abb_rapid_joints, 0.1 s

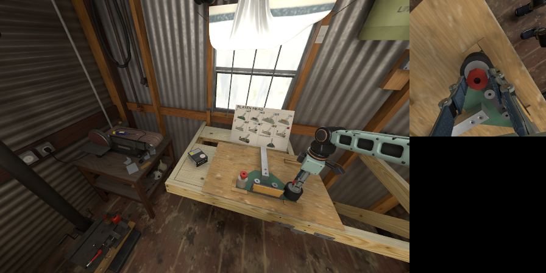R joints 36 49 58 91 -44 64 -52, 572 16 130, 1 2 -100, -99 10 -1, 45. Torso joints 413. Base. Camera -5 181 689, 69 43 -58, 53 -85 0
MoveAbsJ [36.1,49.2,57.8,91.0,-44.1,64.2,-52.2], vmax, fine, tool0;
g_MoveTo 44.6;
Set_torso [413.4];
Set_base [0.0,0.0,0.0];

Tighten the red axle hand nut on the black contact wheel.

MoveAbsJ [38.3,52.5,63.0,90.5,-48.7,67.5,-76.5], vmax, fine, tool0;
Set_torso [412.1];
Set_base [0.1,0.1,0.0];
